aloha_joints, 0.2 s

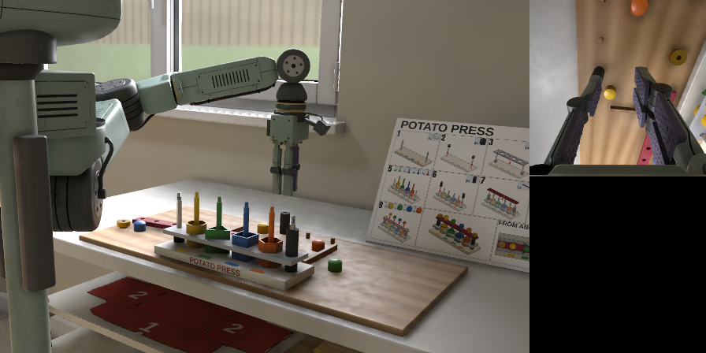R joints -47 105 76 92 74 103 28, 741 -15 932, -1 0 -100, -97 -22 1, 38. Torso joints 571. Base. Camera -202 -748 1184, 75 63 -19, 65 -76 3
[-0.812, 1.825, 1.328, 1.606, 1.290, 1.799, 0.486, 0.32, 0.571, 0.000, 0.000, 0.000]

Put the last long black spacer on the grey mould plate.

[-0.810, 1.843, 1.400, 1.519, 1.303, 1.750, 0.588, 0.32, 0.573, 0.000, 0.000, 0.000]
